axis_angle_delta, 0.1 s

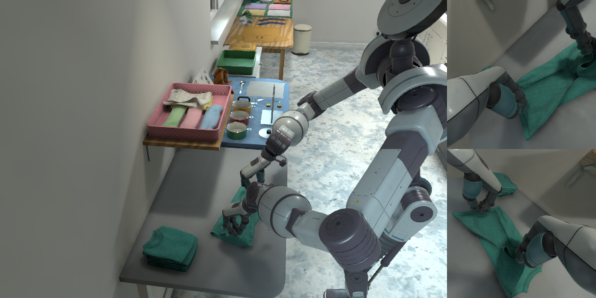R 531 17 826, -8 2 -100, 98 21 -8, 0, tips 20 47 154, 30 63 155, 5 61 155. L 574 220 790, -9 3 -100, -95 28 10, 0, tips 20 -52 152, 31 -65 155, 6 -64 154. Base. Camera 456 1285 1892, 13 -82 -56, -99 -15 -1

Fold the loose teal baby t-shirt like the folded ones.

right position: 1.1 -0.4 -0.9; rotation: -0.03 0.78 0.63 0.6; thumb: 0.5 3.5 -1.5; index: -0.1 -2.4 -1.1; middle: 0.2 -1.1 -0.6
left position: 0.4 -0.1 -0.4; rotation: 0.29 0.96 0.01 0.9; thumb: 0.1 -0.3 0.0; index: 0.0 0.2 -0.1; middle: 0.0 0.0 0.0
base: 0.0 0.0 0.0
